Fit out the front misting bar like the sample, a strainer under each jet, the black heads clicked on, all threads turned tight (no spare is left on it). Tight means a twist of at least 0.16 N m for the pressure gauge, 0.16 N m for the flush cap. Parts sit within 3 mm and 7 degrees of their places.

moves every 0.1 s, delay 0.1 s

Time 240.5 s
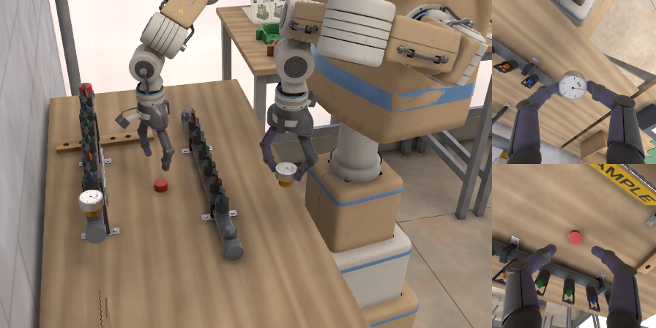C535 R453691536500600501437499578056t500463646i500536647e485600577 L525664486500600501579500438036t500525645i500472646e546574441

R502523503 L511499455499516500500e537498472
R501511503 L509498467499513500500e528501480
L506498478499508500500e517503488
L502498490499504500500
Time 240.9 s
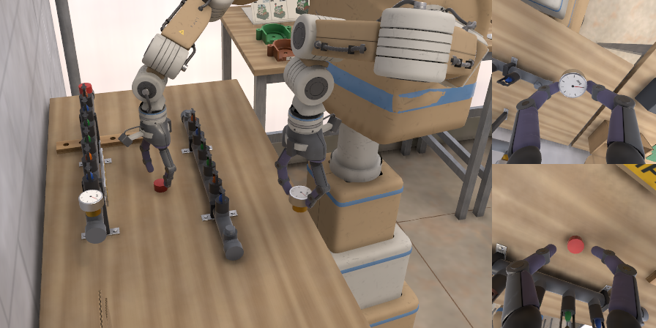C535 R453698536500600501437499578056t500463646i500536647e486605576 L529664470500600501566501425036t500525645i500473646e559574431

hold
L501499502
hold
hold
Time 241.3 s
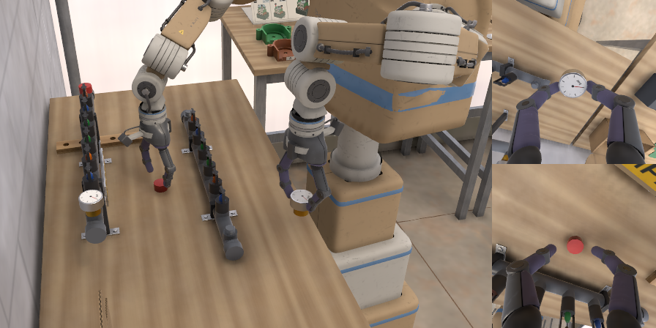C535 R453698536500600501438499578056t500463646i500536647e486605576 L529665469500600500565500424036t500525645i500473646e559574431

hold
R502498503
R502498504 L500498503
hold
L501498502
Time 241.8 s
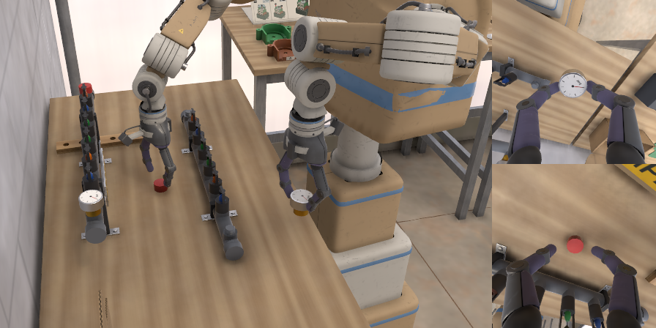C535 R453698536500600501438499578056t500463646i500536647e485604577 L529664470500600500565500424036t500525645i500473646e559573432

hold
hold
R503505504499499499500t500505500i500495500 L491498506500495500500
R503512506 L480498511500490500500
R502514506t500505500i500495500 L465499518500484500500
